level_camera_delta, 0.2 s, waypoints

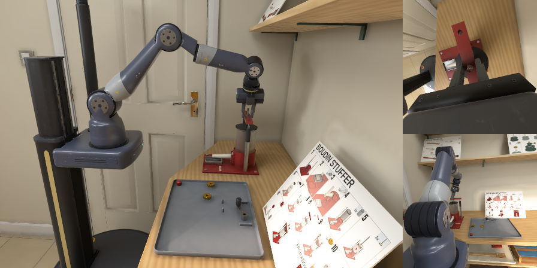R 208 297 1109, 2 94 34, 100 0 -6, 28. Base. Camera 546, 1 33 94, 100 -2 0

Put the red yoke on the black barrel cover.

R500503500500500500472 B500500500
